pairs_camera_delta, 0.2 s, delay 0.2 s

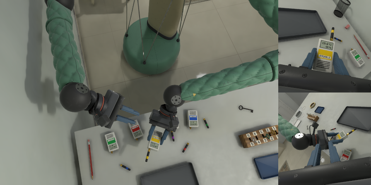R -20 85 662, 79 35 50, -43 90 6, 22. L 69 198 809, -33 88 33, -94 -33 -4, 44. Camera 923, 0 -32 -95

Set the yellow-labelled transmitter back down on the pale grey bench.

R: position x=+0 y=+0 z=+0 | L: position x=+9 y=-16 z=+22 rotation rx=+7.1 ry=-4.9 rz=-23.7 grip=-10
